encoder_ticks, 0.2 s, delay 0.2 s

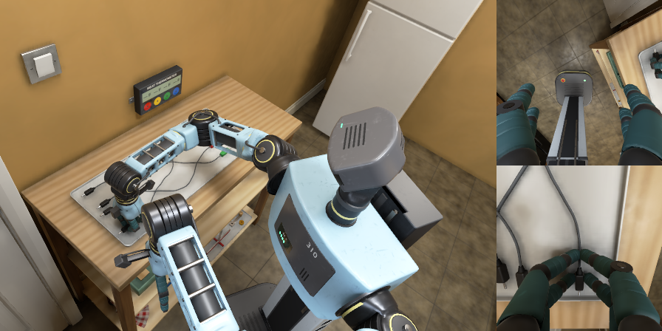R joints 38 64 -42 107 -110 98 94, 431 -334 20, -5 -3 -100, -49 87 0, 0, tips 19 -6 132, 19 8 132, -19 13 131, -19 -13 131. L joints 101 5 -79 85 -80 103 -7, 407 -59 231, 0 0 -100, 0 -100 0, 112, tips 19 66 131, 19 -66 131, -19 -66 131, -19 66 131. Torso joints 695. Base. Camera 496 238 948, -40 -55 -74, -90 40 19
2478,2772,1567,3270,797,3163,3122,0,19,-6,132,19,8,132,-19,13,131,-19,-13,131,3194,2102,1154,3018,1136,3220,1965,112,19,66,131,19,-66,131,-19,-66,131,-19,66,131,695,0,0,2048

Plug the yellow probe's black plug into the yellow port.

2478,2771,1566,3270,797,3164,3122,0,19,26,106,19,-38,88,-19,-35,90,-19,36,89,3194,2102,1154,3018,1136,3220,1965,112,19,66,131,19,-66,131,-19,-66,131,-19,66,131,695,0,0,2048
